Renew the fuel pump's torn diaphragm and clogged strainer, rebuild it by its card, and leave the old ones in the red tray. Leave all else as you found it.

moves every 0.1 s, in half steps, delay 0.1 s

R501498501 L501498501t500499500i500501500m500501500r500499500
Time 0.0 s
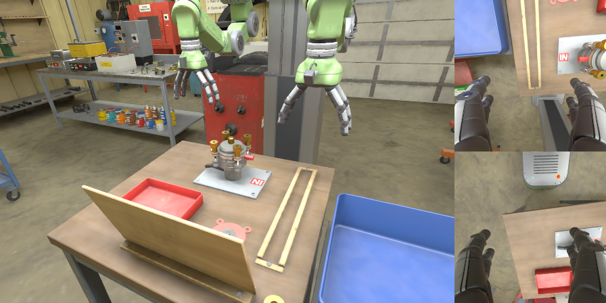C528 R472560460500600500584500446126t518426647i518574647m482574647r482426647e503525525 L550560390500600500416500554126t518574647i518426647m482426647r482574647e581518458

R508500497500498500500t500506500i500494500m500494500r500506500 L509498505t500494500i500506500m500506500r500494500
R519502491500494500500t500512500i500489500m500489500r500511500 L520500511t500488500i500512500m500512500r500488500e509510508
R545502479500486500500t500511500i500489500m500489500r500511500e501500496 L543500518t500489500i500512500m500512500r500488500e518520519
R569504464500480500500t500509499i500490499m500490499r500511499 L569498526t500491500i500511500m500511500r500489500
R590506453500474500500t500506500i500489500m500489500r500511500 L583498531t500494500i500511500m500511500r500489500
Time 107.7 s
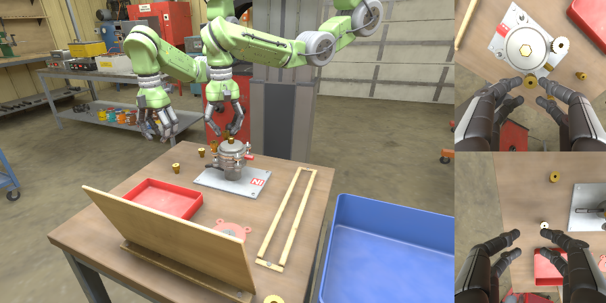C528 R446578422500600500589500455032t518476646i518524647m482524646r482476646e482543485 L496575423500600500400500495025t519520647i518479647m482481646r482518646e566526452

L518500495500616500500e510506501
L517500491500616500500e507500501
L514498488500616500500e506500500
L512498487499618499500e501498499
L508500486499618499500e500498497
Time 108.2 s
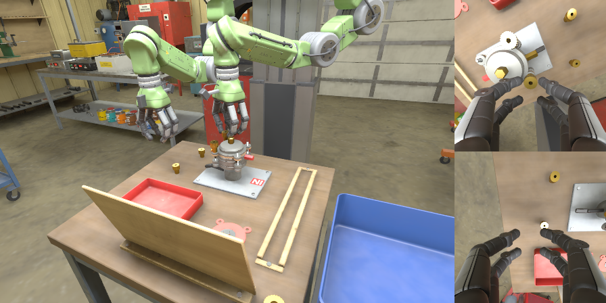C528 R446578422500600500589500455032t518476646i518524647m482524646r482476646e482543485 L500575420500600500460500592025t519520647i518479647m482480646r482520646e569527453

L505500486500610500500e500482497
Re500500500 L503498491500568500500e501476499
L503498497500524500500
L501500501
hold
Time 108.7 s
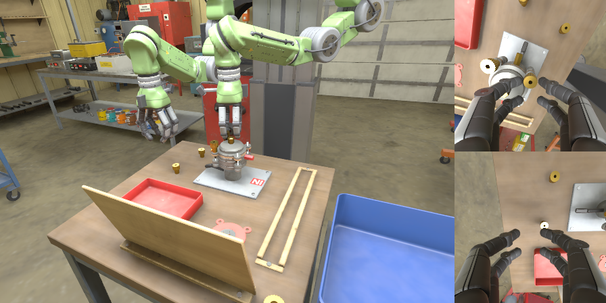C528 R446578422500600500589500455032t518476646i518524647m482524646r482476646e482543485 L501575418500600500512500599025t519520647i518479647m482480646r482520646e569523453

Lt500497500i500503500m500502500r500498500
L501500501500496500500t500495500i500506500m500504500r500496500
L501500501500492500500t500495500m500504500
L503498503500488500500t500499500m500504500r500496500e500514500
L502498504499480501500t500494497i500509496m500507497r500493497
L499500510500444500500t500487494i500518491m500516493r500485493
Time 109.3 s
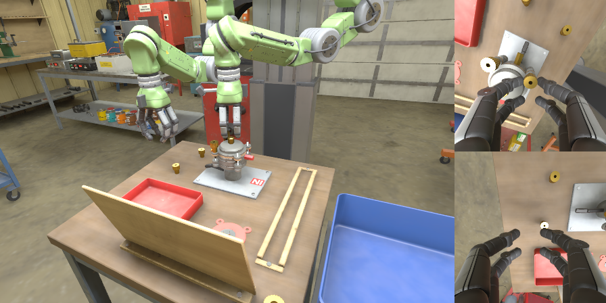C528 R446578422500600500589500455032t518476646i518524647m482524646r482476646e482543485 L501575418500600500506500600019t519518647i518482647m482484646r482516646e568525453

L499500516500406500500t500482492i500525488m500521490r500479490
L495498517500388500500m500516493r500484493
L491498516500384500500t500482493
L489498515500384500500
L486498512499384501500i500524489
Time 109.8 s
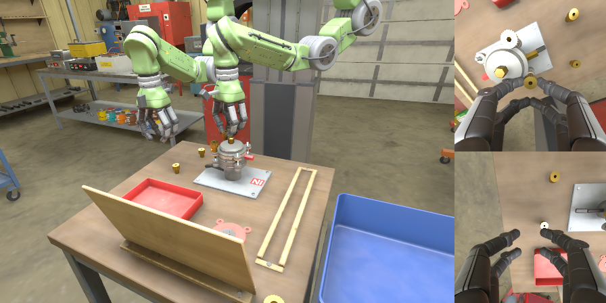C528 R446578422500600500589500455032t518476646i518524647m482524646r482476646e482543485 L499575421500600500431500572016t519516646i518484646m482495642r482506642e567530453

L485498508500384500500
L485498502500386500500
L484498499500386500500
L484498496500384500500t500484493i500523490m500510495r500490495e483504492
L486498492500384500500t500485494r500491496e484500493
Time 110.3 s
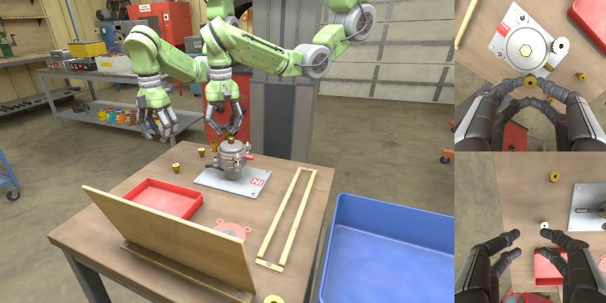C528 R446578422500600500589500455032t518476646i518524647m482524646r482476646e482543485 L495575422500600500404500472016t518516646i518484646m482495642r482506642e563535451

L488498489500384500500i500522491m500509496e486500492
L492498488499384501500t500486494e488500492
L495498485499386501500i500521491m500508496r500492496e490500493
L498498485500384500500e491500492
L502498483500384500500t500487495i500520492m500507497r500493497e494498492
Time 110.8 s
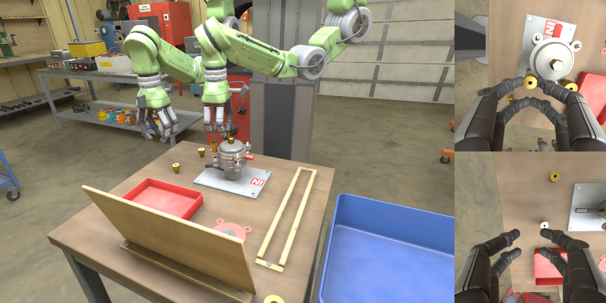C528 R446578422500600500589500455032t518476646i518524647m482524646r482476646e482543485 L492575419500600500480500402016t518516646i518483646m482494642r482506642e559535449

L507500484500384500500e500498494
L509498487500392500500e501500496
L507498493500432500500e501502499
Lt500488495i500519492m500506497r500494497
Li500518493r500495498
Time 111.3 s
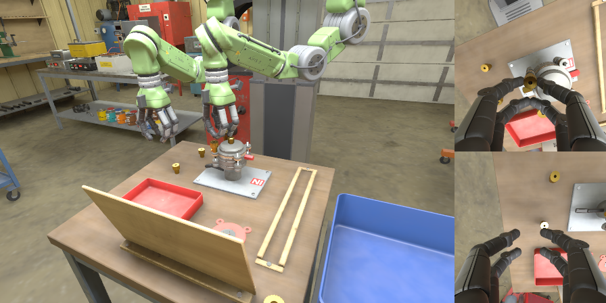C528 R446578422500600500589500455032t518476646i518524647m482524646r482476646e482543485 L493575415500600500568500427016t519516647i518484646m482494643r482506642e559535448

Lm500505498
Lt500491496i500513495m500504498r500496498
L501500501500504500500t500497499i500505499m500501500r500499500
L500500503500514500500t500501500i500499500m500499500r500501500
L497498509500554500500t500501500i500499500m500499500r500501500
L495500514500596500500t500502500i500498500m500498500r500502500
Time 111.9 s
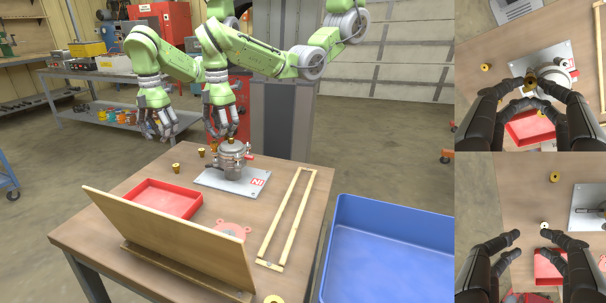C528 R446578422500600500589500455032t518476646i518524647m482524646r482476646e482543485 L493575415500600500565500424018t519517647i518483647m482493643r482507643e559535448

L496500519500614500500t500502500i500498500m500498500r500502500
L501498520500616500500t500503500i500497500m500497500r500503500
L506498520500616500500
L508500518500616500500t500501500i500499500m500493502r500506502
L512500517501618501500m500492503r500507503
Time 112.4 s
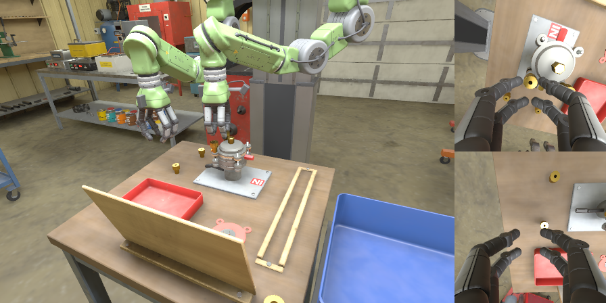C528 R446578422500600500589500455032t518476646i518524647m482524646r482476646e482543485 L492575420501600500460500408026t519521647i518479647m482490643r482511643e561529450

L515498514501616501500m500492503r500508503
L517498511499616501500m500494502
L519500506499616501500r500504501
L520500502500618500500e514496505
L520498499500618500500e511504502
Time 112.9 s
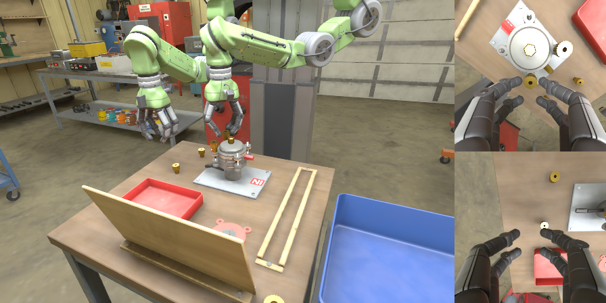C528 R446578422500600500589500455032t518476646i518524647m482524646r482476646e482543485 L496575423500600500400500494026t519521647i518479647m482481647r482519646e566526453

L518498495500616500500e510506501
L517500491499616499500e507500501
L514500488499618499500e506500500
L512500487500616500500e504500498
L508500486500610500500e500498497
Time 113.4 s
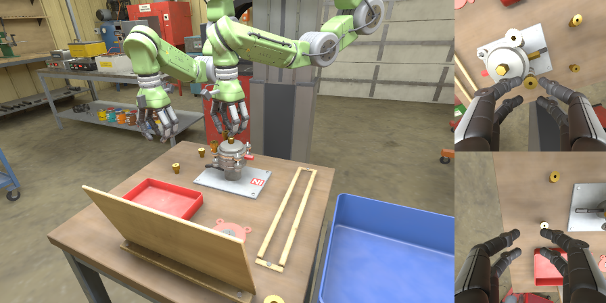C528 R446578422500600500589500455032t518476646i518524647m482524646r482476646e482543485 L500575421500600500441500581026t519521647i518479647m482480647r482520646e568527453

L505498486500604500500e498488496
Re500500500 L503498491500572500500e500478497
L503498497500530500500
hold
L501500501
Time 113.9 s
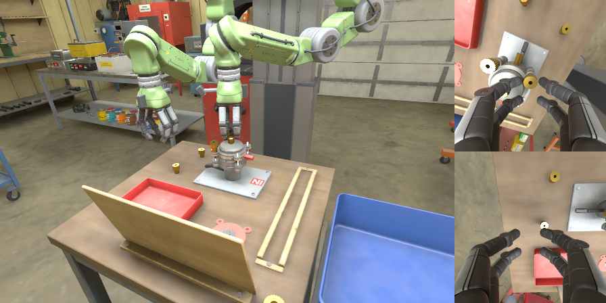C528 R446578422500600500589500455032t518476646i518524647m482524646r482476646e482543485 L501575418500600500511500599026t519521647i518479647m482480647r482520646e569523453

Lt500498500i500502500m500501500r500499500
L501500501500496500500t500494500i500506500m500505500r500495500
L501500501500494500500
L502498504500490500500t500498500i500502500m500502500r500498500e500512500
L502498504499486501500t500494497i500508496m500507497r500494497e499514499
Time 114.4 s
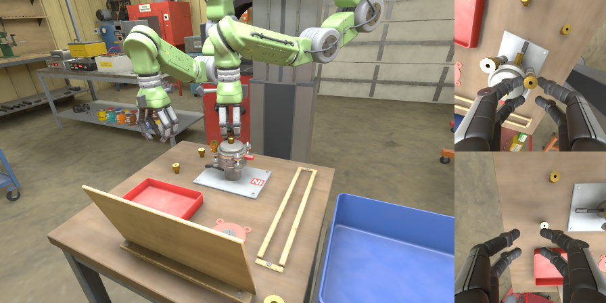C528 R446578422500600500589500455032t518476646i518524647m482524646r482476646e482543485 L501575418500600500508500600019t519517647i518482647m482484647r482516646e569524453

L499500507500456500500t500488494i500518492m500515493r500485493
L499500513500414500500t500483492i500524488m500521490r500479490
L496498516500392500500
L492496517500384500500t500482492i500524489m500512494
L489496515500384500500t500483493r500488495
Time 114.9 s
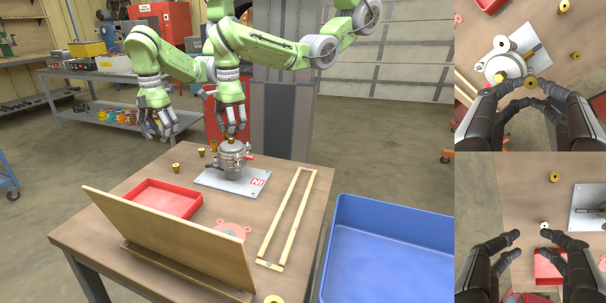C528 R446578422500600500589500455032t518476646i518524647m482524646r482476646e482543485 L500575421500600500445500583016t518516646i518484646m482495642r482506642e568528453

L486498512499384501500
L485498508499386501500
L485498505500386500500
L483498501500384500500
L484498496500384500500e480508492
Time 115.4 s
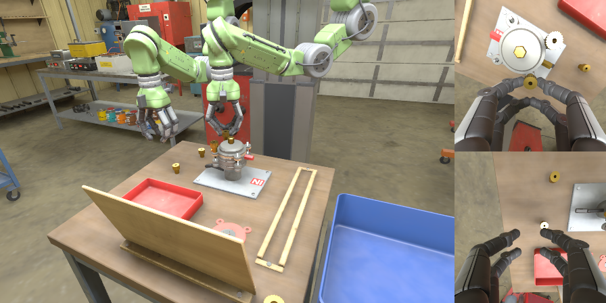C528 R446578422500600500589500455032t518476646i518524647m482524646r482476646e482543485 L495575423500600500402500478016t518515646i518484646m482494642r482505642e563535451

L487498493500384500500e484500493
L487498491500384500500e486496492
L490498488499384501500e486498492
L494498486499384501500e488502492
L498498485500384500500e491500492
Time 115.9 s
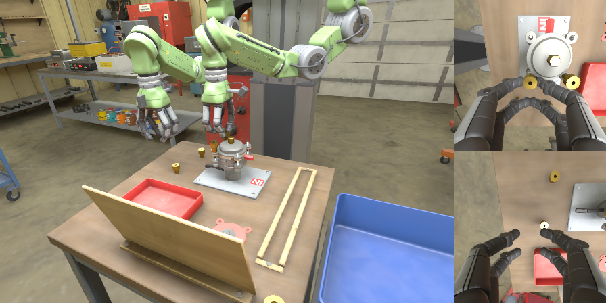C528 R446578422500600500589500455032t518476646i518524647m482524646r482476646e482543485 L492575419500600500475500403016t518515646i518484646m482494642r482505642e559535449

L501498484500386500500e494498492
L504498484500384500500e497500494
L508498486500386500500e500500494
L508498491500420500500
L503498497500466500500
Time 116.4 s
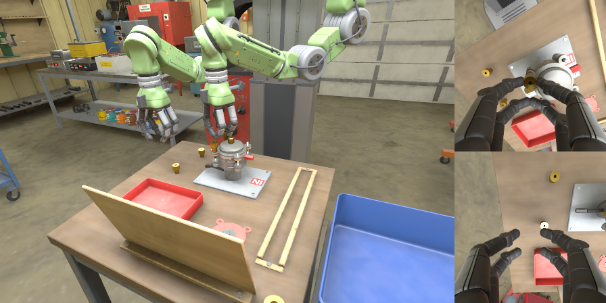C528 R446578422500600500589500455032t518476646i518524647m482524646r482476646e482543485 L493575415500600500567500425016t518516646i518484646m482494642r482505642e559535448

hold
L501498501
L501498501499500501500t500485494i500522491m500511495r500489495
L501498501499502501500t500493498i500510497m500505498r500495498
L500498503500508500500t500501500i500500501m500500499r500501500
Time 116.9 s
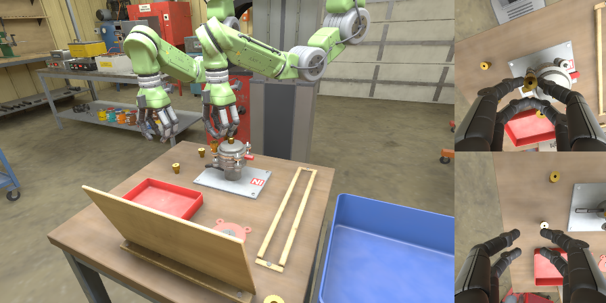C528 R446578422500600500589500455032t518476646i518524647m482524646r482476646e482543485 L493575415500600500569500428016t519516646i518484646m482494642r482505642e559536448

L496498507500542500500i500499500m500499500
L493500513500586500500t500501500i500499500m500499500r500502500
L498500517500610500500t500502499i500498499m500498500r500502500
L501500520500616500500i500498499m500498500r500502500
L504498520500618500500t500502499i500498499m500498500
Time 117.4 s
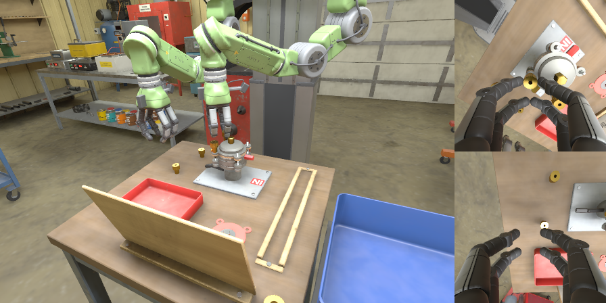C528 R446578422500600500589500455032t518476646i518524647m482524646r482476646e482543485 L492575418500600500510500401022t519519646i518481647m482492642r482508643e559533449

L506498520500616500500t500501500i500499500m500496501r500504501
L511500518500616500500m500493502r500507502
L515500514500616500500m500492503r500509503
L517498511500616500500m500493503r500508503
L517498508500616500500m500495502
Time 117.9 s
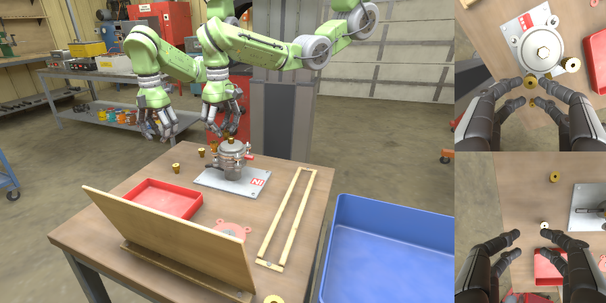C528 R446578422500600500589500455032t518476646i518524647m482524646r482476646e482543485 L494575422500600500410500456025t519520646i518480646m482483645r482517645e564527452

L519500504500616500500m500497501r500503501e519492506
L521500501500618500500e517502505
L520500496500618500500e513504504
L518498492500616500500m500499500e510502501
L515498490500616500500e506504500
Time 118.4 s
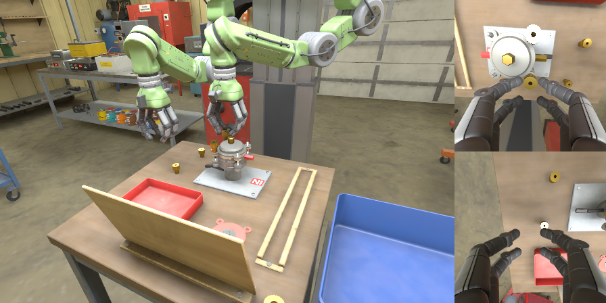C528 R446578422500600500589500455032t518476646i518524647m482524646r482476646e482543485 L499575422500600500420500560025t519520646i518480646m482481646r482520646e568527453

L512500487500618500500e504500498
L509500484500616500500e500496497
L507500484500616500500e500486497
Re500500500 L502498489500582500500e500478497
L501498496500534500500
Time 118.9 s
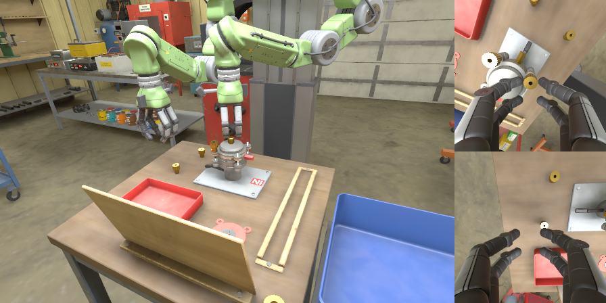C528 R446578422500600500589500455032t518476646i518524647m482524646r482476646e482543485 L501575418500600500508500600025t519520646i518480646m482480646r482520646e568524453

hold
hold
L503498503499496501500r500499500
L502498504499492501500t500496500i500504500m500504500r500495500
L502500504500488500500e497514500
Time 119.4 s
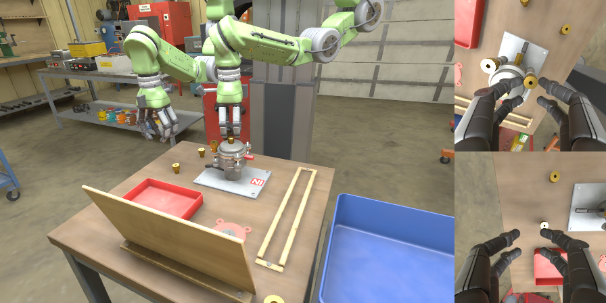C528 R446578422500600500589500455032t518476646i518524647m482524646r482476646e482543485 L501575418500600500509500600025t519520646i518480646m482480646r482519646e569524453

L502500504500480500500i500504500m500504500
L500498508500444500500t500501500i500501500m500501500r500499500
L499498516500406500500t500494498i500510497m500508497r500491497
L495500517500388500500t500487495i500519492m500517493r500482492
L492500517500384500500t500483493i500524489m500522490r500478489
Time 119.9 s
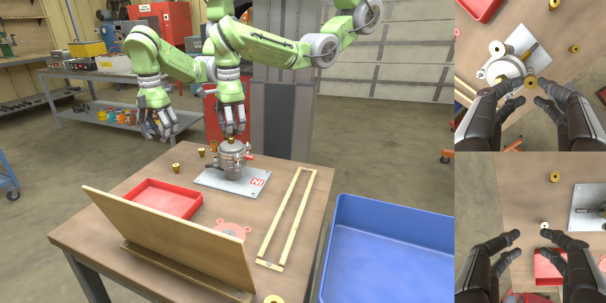C528 R446578422500600500589500455032t518476646i518524647m482524646r482476646e482543485 L500575420500600500448500585017t519517646i518484646m482490644r482508644e568529453

L489498515500384500500m500515492r500485492
L486498512500386500500t500483493i500524489m500514493r500487493
L485498508500386500500m500513494r500487494
L483498503500384500500
L483498501499384501500
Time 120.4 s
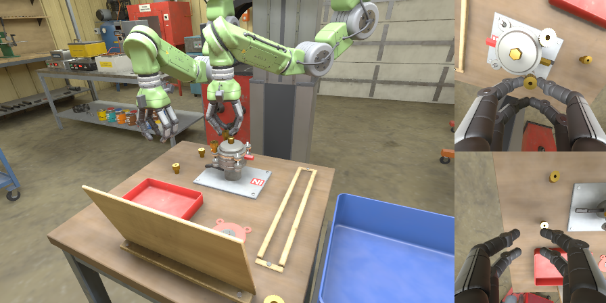C528 R446578422500600500589500455032t518476646i518524647m482524646r482476646e482543485 L496575423500600500400500493016t518515646i518484646m482494642r482505642e564534452

L484498496499386501500e484506493
L487498493501386501500e486498492
L488498489501384501500e486500492
L491498486500384500500e486500492
L494498486500384500500e490498493
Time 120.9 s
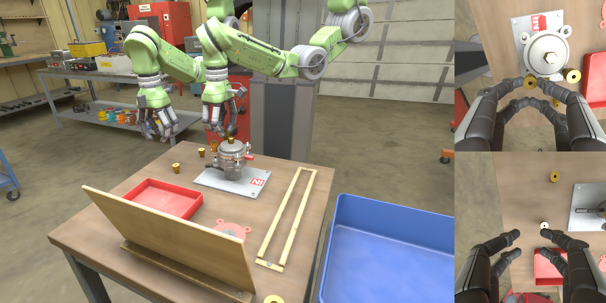C528 R446578422500600500589500455032t518476646i518524647m482524646r482476646e482543485 L492575420500600500450500413016t518515646i518484646m482494643r482505642e560535450

L498500485500384500500e493500493
L501500484500386500500e496500493
L505498486500386500500e498500496
L508498486499392501500e501502496
L507500493499432501500
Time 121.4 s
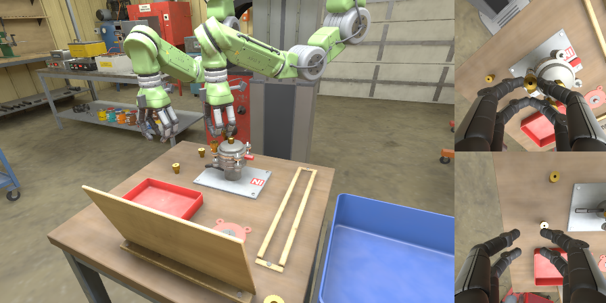C528 R446578422500600500589500455032t518476646i518524647m482524646r482476646e482543485 L492575416500600500553500415016t518515646i518484646m482494643r482505642e559535448

L503500500500476500500
L500500500
hold
Lt500488495i500518492m500510495r500490495
L500498503500504500500t500496499i500507498m500504499r500496499
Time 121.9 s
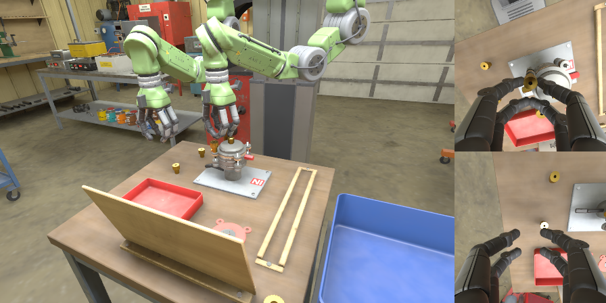C528 R446578422500600500589500455032t518476646i518524647m482524646r482476646e482543485 L493575415500600500569500428016t519516646i518484646m482494643r482505642e559535448

L500498503500516500500t500501500i500499500m500499500r500501500
L496500507499556501500t500501500m500499500r500501500
L495500514499596501500t500501500i500498500m500498500r500502500
L498500520499614499500t500502500i500498500m500498500r500502500
L501498520499616499500m500498500r500502500
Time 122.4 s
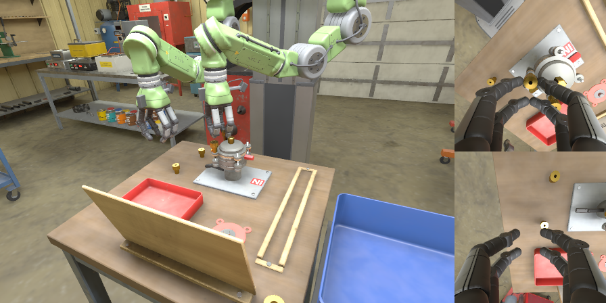C528 R446578422500600500589500455032t518476646i518524647m482524646r482476646e482543485 L492575418500600500514500401022t519519647i518481647m482491643r482507643e559533449

L505500518500616500500
L508500518500616500500m500494502r500508502
L512498517500616500500m500492503r500510503
L515498514500618500500m500492503r500509503
L517500511500618500500m500494502r500506502
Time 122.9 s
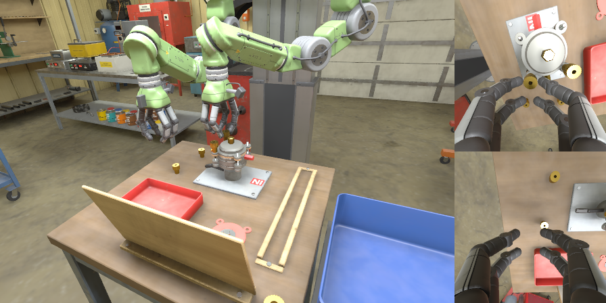C528 R446578422500600500589500455032t518476646i518524647m482524646r482476646e482543485 L494575422500600500418500443024t519520646i518480647m482483646r482516646e563528452

L519500506500616500500
L520498502500616500500m500498500r500502500e516494504
L520498499500616500500e513504504
L518500495500616500500r500501500e511504502
L518500492500616500500e508500500
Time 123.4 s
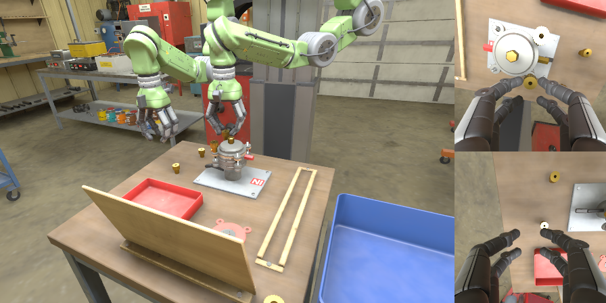C528 R446578422500600500589500455032t518476646i518524647m482524646r482476646e482543485 L498575422500600500407500537024t519520646i518480647m482480646r482520646e567527453

L514498488500618500500e504502498
L512500487499618499500e501498499
L508500486499618499500e498498496
L505500486500610500500e498484496
Re500500500 L503498491500568500500e500478497
